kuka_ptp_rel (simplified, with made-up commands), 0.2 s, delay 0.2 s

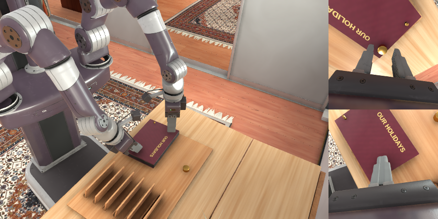R joints -19 34 21 102 81 31 44, 437 56 48, 9 56 -82, 99 -16 0, 0. L joints 3 23 31 92 0 35 40, 450 211 59, -1 0 -100, -69 72 0, 41. Torso joints 494. Base. Camera 922 -336 741, -52 56 -65, 73 69 1

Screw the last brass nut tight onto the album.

R: GRIP(0.3)
L: PTP_REL {A1 -1.28, A2 1.69, A3 -0.88, A4 -2.49, A5 0.32, A6 0.04, A7 7.51}
L: GRIP(40.8)
